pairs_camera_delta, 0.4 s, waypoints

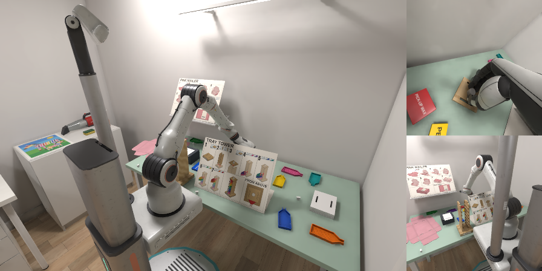R 293 168 1333, 5 91 42, 99 0 -12, 17, tips 21 46 177, 34 85 178, 9 85 178, -14 57 94, -30 56 85. Base. Camera 1561, -5 -91 -42

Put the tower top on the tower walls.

position x=-5 y=-53 z=-26 rotation rx=-0.4 ry=-6.8 rz=-3.2 grip=-17 thumb thumb_x=+2 thumb_y=+25 thumb_z=-8 index index_x=-2 index_y=-11 index_z=-4 middle middle_x=+0 middle_y=-10 middle_z=-4 ring ring_x=+0 ring_y=+0 ring_z=-7 little little_x=+1 little_y=+1 little_z=-7 | base forward=+0 left=+0 turn_left=+0.0
